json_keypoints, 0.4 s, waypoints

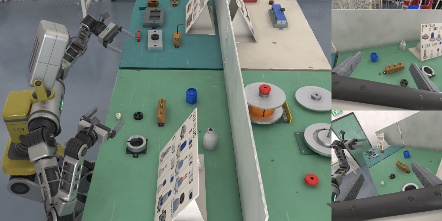R 325 -220 265, 50 86 -11, 84 -51 -18, 110. L 412 239 314, 81 -49 -31, -55 -82 -16, 110. Base. Camera 442 -1343 1214, 7 76 -64, 99 -11 -2
{"right": {"points": [265.0, -323.4, 277.9, 270.9, -187.0, 277.0, 379.8, -253.8, 253.1]}, "left": {"points": [314.2, 297.2, 351.7, 376.1, 185.4, 303.8, 447.8, 291.9, 324.3]}, "base": [0.0, 0.0, 0.000]}

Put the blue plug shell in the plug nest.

{"right": {"points": [265.4, -323.6, 277.8, 271.1, -187.3, 277.1, 380.1, -254.0, 253.1]}, "left": {"points": [406.0, 261.9, 324.2, 483.7, 169.0, 272.6, 531.5, 265.5, 284.6]}, "base": [-0.5, 0.0, 0.000]}
